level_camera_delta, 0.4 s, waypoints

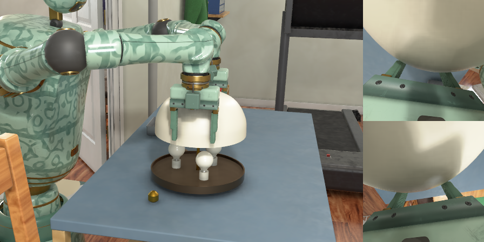R 37 369 1092, 0 100 -2, 99 0 -17, 81. L 80 370 1330, 0 100 2, -99 0 17, 80. Base. Camera 526, 1 29 96, 100 -2 0

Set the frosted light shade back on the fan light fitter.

R497557503503500500499 L494558489496501500498 B500500500
